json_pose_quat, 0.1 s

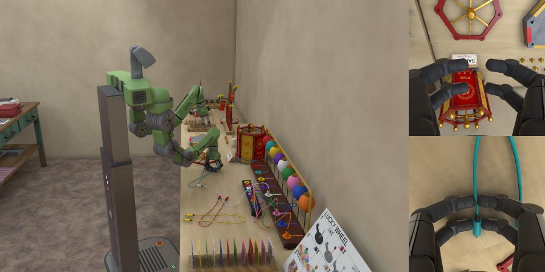R 494 28 -2, -1 0 -100, -62 79 1, 0, tips 18 -8 131, 18 8 131, -18 12 130, -18 -12 130. L 561 248 233, 29 3 -96, 33 94 13, 21, tips 19 18 131, 18 -18 131, -18 -19 131, -18 19 131. Base. Camera -488 -1856 1019, 41 84 -34, 90 -44 0
{"right": {"position": [0.494, 0.028, -0.002], "rotation": [0.002, 0.326, -0.945, -0.003], "gripper": 0.000, "thumb": [0.018, -0.008, 0.131], "index": [0.018, 0.008, 0.131], "middle": [-0.018, 0.012, 0.130], "ring": [-0.018, -0.012, 0.130]}, "left": {"position": [0.561, 0.248, 0.233], "rotation": [0.143, 0.174, 0.973, 0.043], "gripper": 0.021, "thumb": [0.019, 0.018, 0.131], "index": [0.018, -0.018, 0.131], "middle": [-0.018, -0.019, 0.131], "ring": [-0.018, 0.019, 0.131]}, "base": [0.000, 0.000, 0.000]}

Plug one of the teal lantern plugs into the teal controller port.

{"right": {"position": [0.494, 0.027, -0.004], "thumb": [0.018, 0.015, 0.110], "index": [0.018, -0.025, 0.098], "middle": [-0.018, -0.020, 0.102], "ring": [-0.018, 0.020, 0.102]}, "left": {"position": [0.562, 0.248, 0.233]}}
